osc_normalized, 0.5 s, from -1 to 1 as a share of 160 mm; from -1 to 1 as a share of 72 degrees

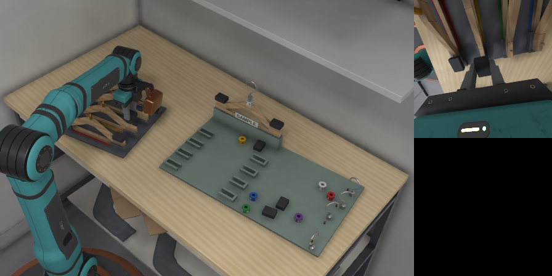R 542 68 112, 0 1 -100, 100 0 0, 29. Camera -612 -798 1376, 65 32 -69, 46 -89 3

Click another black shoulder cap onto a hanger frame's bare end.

[0.004, -0.007, -0.213, 0.000, 0.000, 0.000, 0.66]
